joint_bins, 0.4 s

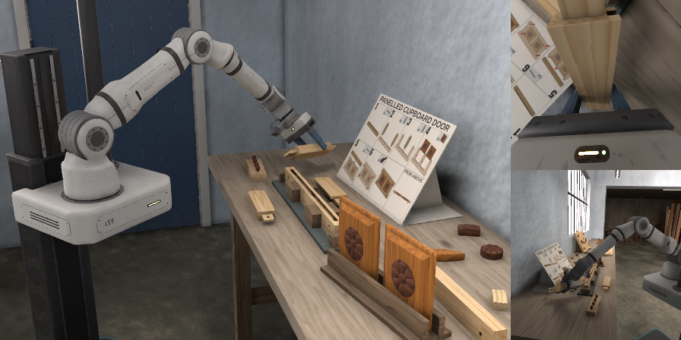R joints -80 57 73 121 -38 31, 302 723 81, 59 31 -75, -79 4 -61, 50. Torso joints 499. Base. Camera 1435 -1015 739, -59 74 -33, 78 62 -2

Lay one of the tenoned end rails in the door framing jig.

128 116 153 91 130 112 93 128 128 128 128
